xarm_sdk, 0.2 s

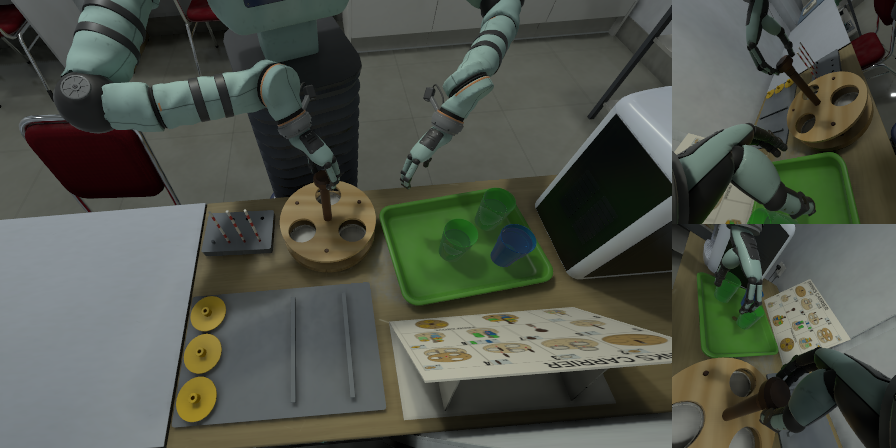R 389 -45 224, -1 -1 -100, 91 41 -1, 38, tips 13 13 104, 20 64 105, 5 64 105. L 420 165 180, 0 0 -100, -44 90 0, 64, tips 13 -1 105, 18 -77 106, 3 -79 105. Base. Camera 829 -149 756, -51 14 -85, 34 94 -4
right.set_servo_cartesian([389.2, -45.3, 224.0, -179.4, 0.4, 114.4])
right.set_gripper_position(404)
right.move_thumb(12.8, 13.3, 104.4)
right.move_index(20.3, 64.5, 105.4)
right.move_middle(5.3, 63.9, 105.3)
left.set_servo_cartesian([420.2, 165.1, 180.3, 180.0, 0.1, -154.0])
left.set_gripper_position(679)
left.move_thumb(12.9, -1.0, 104.7)
left.move_index(17.7, -77.4, 105.6)
left.move_middle(3.5, -78.5, 105.3)
base.move(0.0, 0.0, 0.0)

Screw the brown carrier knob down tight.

right.set_servo_cartesian([387.9, -45.5, 224.6, -179.4, -0.3, 141.4])
right.set_gripper_position(438)
right.move_thumb(12.5, 11.9, 104.4)
right.move_index(20.3, 66.5, 105.4)
right.move_middle(5.3, 65.9, 105.3)
left.set_servo_cartesian([411.8, 143.7, 166.8, 180.0, 0.1, -156.0])
left.set_gripper_position(467)
left.move_thumb(12.9, -12.0, 104.7)
left.move_index(17.7, -66.4, 105.6)
left.move_middle(3.5, -66.5, 105.3)
base.move(-0.1, 0.0, 0.0)
